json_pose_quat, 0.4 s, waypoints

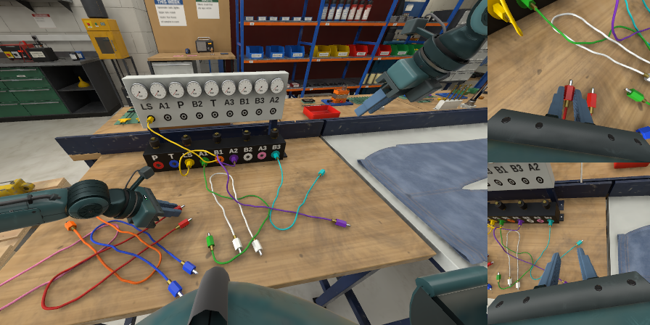R 459 -372 301, 51 13 -85, 25 -97 1, 32. L 435 153 27, 34 -53 -78, -84 -54 1, 18. Base. Camera 114 -13 452, 77 -11 -63, -15 -99 0
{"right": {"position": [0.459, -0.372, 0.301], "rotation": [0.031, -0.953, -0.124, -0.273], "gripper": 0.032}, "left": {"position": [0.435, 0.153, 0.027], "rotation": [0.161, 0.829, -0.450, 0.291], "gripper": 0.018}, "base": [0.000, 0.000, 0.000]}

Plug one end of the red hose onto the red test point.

{"right": {"rotation": [0.031, -0.954, -0.127, -0.271]}, "left": {"position": [0.457, 0.166, 0.090], "rotation": [0.141, 0.857, -0.393, 0.302], "gripper": 0.000}}
